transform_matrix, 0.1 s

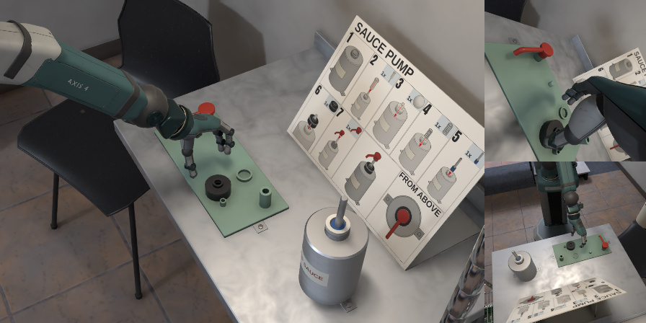R 616 101 71, 10 -20 -97, 89 45 0, 74, tips 15 2 125, 24 91 126, 6 91 125. Camera 353 -771 1075, 24 62 -74, 94 -35 0
matrix: -0.438 0.893 0.100 0.616 0.870 0.450 -0.201 0.101 -0.224 -0.001 -0.975 0.071; gripper: 0.074; thumb: 0.015 0.002 0.125; index: 0.024 0.091 0.126; middle: 0.006 0.091 0.125

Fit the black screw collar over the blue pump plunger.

matrix: -0.392 0.916 0.089 0.619 0.892 0.402 -0.206 0.074 -0.224 -0.001 -0.975 0.071; thumb: 0.015 0.003 0.125; index: 0.024 0.091 0.125; middle: 0.006 0.092 0.125
